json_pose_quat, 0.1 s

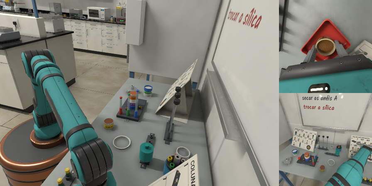R 715 -579 18, 0 0 -100, 77 64 0, 58. Camera 855 -831 588, -12 87 -49, 98 18 7
{"arm": {"position": [0.715, -0.579, 0.018], "rotation": [0.000, 0.425, 0.905, 0.001], "gripper": 0.058}}

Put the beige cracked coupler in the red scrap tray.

{"arm": {"position": [0.715, -0.579, 0.017], "rotation": [0.001, 0.425, 0.905, 0.001], "gripper": 0.069}}
